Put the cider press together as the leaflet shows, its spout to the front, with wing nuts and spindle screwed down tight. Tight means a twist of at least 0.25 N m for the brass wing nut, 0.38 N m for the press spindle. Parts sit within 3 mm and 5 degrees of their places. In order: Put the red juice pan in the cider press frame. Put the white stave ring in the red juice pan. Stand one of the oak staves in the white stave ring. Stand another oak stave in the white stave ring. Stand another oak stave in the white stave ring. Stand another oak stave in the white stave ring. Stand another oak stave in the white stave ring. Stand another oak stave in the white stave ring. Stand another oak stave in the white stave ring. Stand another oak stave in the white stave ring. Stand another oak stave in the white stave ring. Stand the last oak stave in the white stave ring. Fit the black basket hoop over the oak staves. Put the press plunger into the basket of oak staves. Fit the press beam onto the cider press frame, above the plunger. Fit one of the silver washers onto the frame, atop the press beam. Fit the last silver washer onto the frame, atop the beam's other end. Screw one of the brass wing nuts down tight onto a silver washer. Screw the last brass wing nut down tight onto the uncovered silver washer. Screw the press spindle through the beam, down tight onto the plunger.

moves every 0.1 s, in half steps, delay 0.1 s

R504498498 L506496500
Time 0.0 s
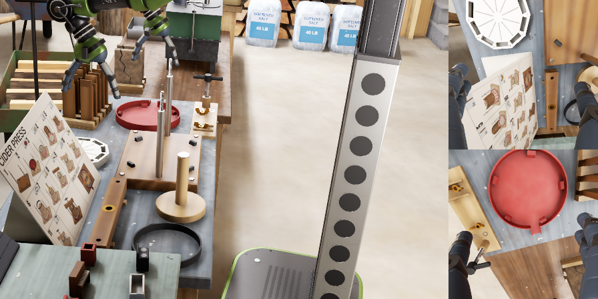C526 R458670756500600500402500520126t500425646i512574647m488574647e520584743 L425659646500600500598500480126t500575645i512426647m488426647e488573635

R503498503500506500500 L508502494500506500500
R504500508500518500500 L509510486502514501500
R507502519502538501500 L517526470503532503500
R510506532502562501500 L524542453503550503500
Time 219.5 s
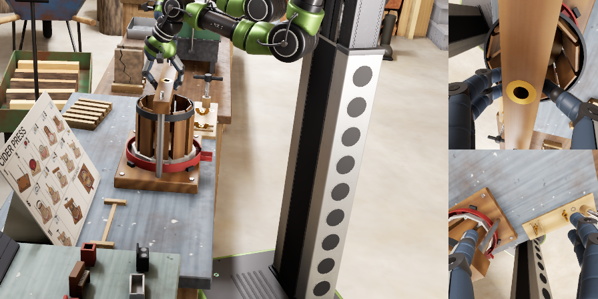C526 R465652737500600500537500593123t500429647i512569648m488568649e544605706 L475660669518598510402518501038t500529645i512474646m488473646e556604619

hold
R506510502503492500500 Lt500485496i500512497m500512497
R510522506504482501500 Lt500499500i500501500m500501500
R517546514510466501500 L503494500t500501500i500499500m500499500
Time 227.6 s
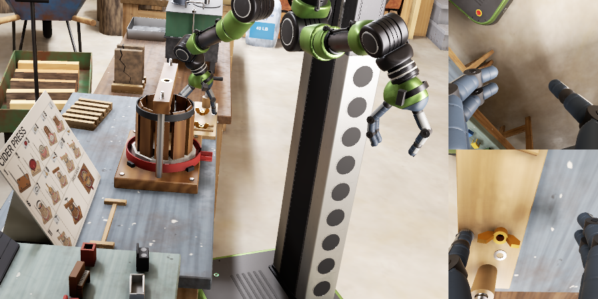C526 R495717762489599496406488469126t500425645i512574647m488573647e534606712 L608636546500600500585500447063t500541645i512461646m488461646e564603633

R501496496
R500490500t500501501
R500482500
R500474500
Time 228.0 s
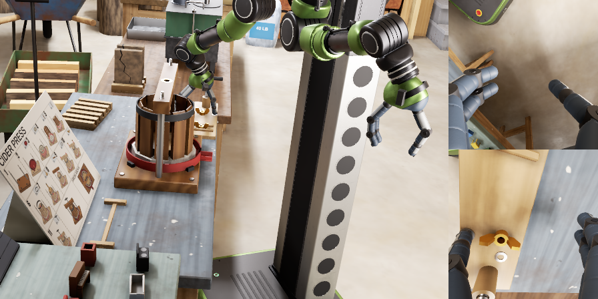C526 R495716761488599496406488469126t500425646i512574647m488573647e535606711 L608636546500600500585500447063t500541645i512461646m488461646e564603633

R501468498t500500499
R500468500
R500476500
Rt500499500
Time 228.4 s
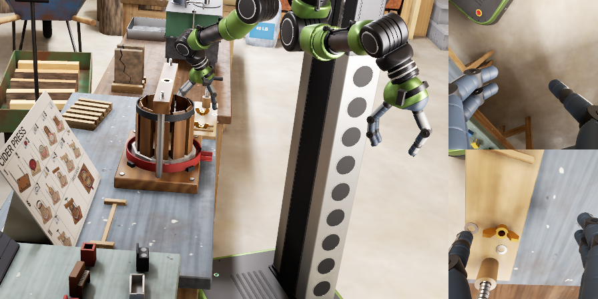C526 R495711761488599496406488469126t500425645i512574647m488573647e538606709 L608636546500600500585500447063t500541645i512461646m488461646e564603633

hold
hold
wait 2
R504498498500514500500t500505500i500496500m500496500
R508498496501530498500t500512500i500488500m500489500
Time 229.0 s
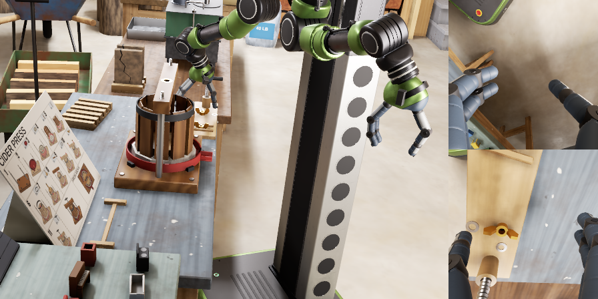C526 R495710761488599496406488469126t500425646i512574647m488573647e538606709 L608636546500600500585500447063t500541645i512461646m488461646e564603633

R512496495500560497500t500511500i500488500m500489500
R515494492500588497500t500511499i500489499m500490499
R519492490500612497500t500511499i500489499m500490499
R522490487500628497500t500511500i500489500m500490500
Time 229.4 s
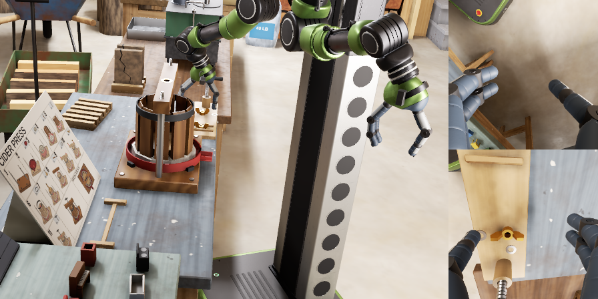C526 R497710760489599500401489504103t500439646i512559647m488559647e537606709 L608636546500600500585500447063t500541645i512461646m488461646e564603633

R523490488497636497500t500512500i500487500m500488500
R524490487497640497500t500513497i500487496m500488498
R523492488496642499500t500512494i500488492m500489495
R523492488496642499500t500513487i500486485m500487488
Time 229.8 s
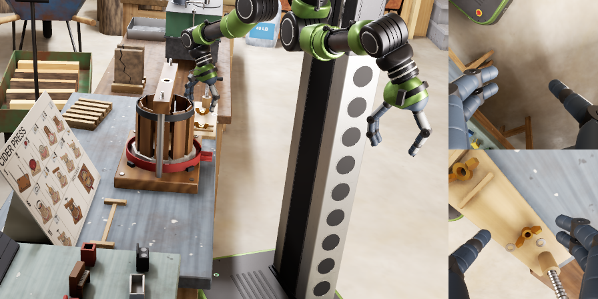C526 R500708758493599508432490572072t500455644i512543644m488545646e537606708 L608636546500600500585500447063t500541645i512461646m488461646e564603633

R522492492496638499500t500512487i500489488m500487486
R521494497496634499500t500511490i500490492m500489489
R520496501494632500500t500511496i500490498m500490495
R520498507493632502500t500510498i500488499m500491498
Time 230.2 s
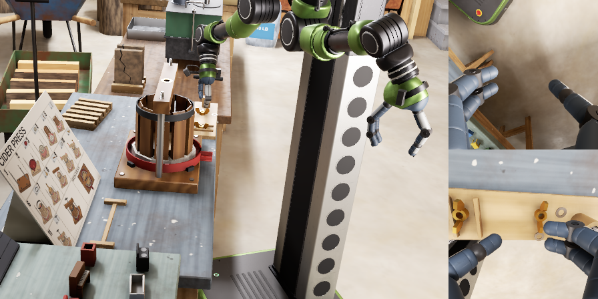C526 R504707757500600509503491600042t500469630i512528631m488529631e538606704 L608636546500600500585500447063t500541645i512461646m488461646e564603633

R520498514495634503500t500506500i500495500m500495500
R521498518495638503500t500505500i500495500m500495500
R520498520496640505500t500504500m500495500
R522500521498642506500t500502499i500498499m500498499
